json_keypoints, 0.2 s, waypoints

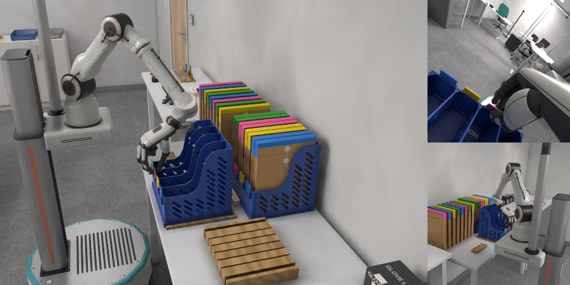R 319 -379 152, -6 0 -100, -100 -2 6, 15, tips 21 48 176, 33 85 178, 9 85 178, -14 57 94, -31 57 83. Base. Camera 111 -1868 958, 27 87 -42, 96 -30 0
{"arm": {"points": [326.8, -378.6, 271.7, 336.9, -378.8, 150.9, 301.8, -379.6, 153.1], "thumb": [21.4, 48.1, 176.3], "index": [33.3, 84.7, 177.9], "middle": [9.2, 84.6, 178.0], "ring": [-13.8, 57.3, 93.8], "little": [-31.0, 56.7, 82.9]}, "base": [0.0, 0.0, 0.000]}

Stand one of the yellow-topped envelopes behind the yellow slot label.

{"arm": {"points": [334.0, -376.0, 295.0, 344.3, -375.8, 174.1, 308.8, -377.9, 176.3], "thumb": [21.1, 48.1, 176.3], "index": [33.2, 84.9, 177.8], "middle": [9.2, 84.8, 178.0], "ring": [-13.8, 57.2, 93.3], "little": [-30.3, 55.7, 84.1]}, "base": [0.0, -0.1, 0.000]}
